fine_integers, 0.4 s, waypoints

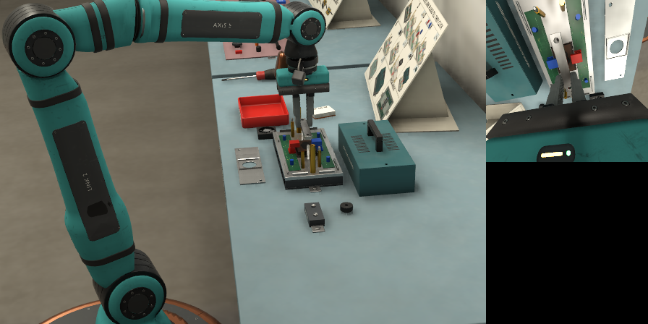R 504 -12 95, 0 0 -100, -94 35 0, 15. Base. Camera -269 -1447 782, 36 83 -43, 91 -42 -5
50399,-1201,9463,-17860,25840,-12,1506,0,0,0

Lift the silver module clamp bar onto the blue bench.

44924,-5291,10277,-17864,25857,-6,0,-4,5,1
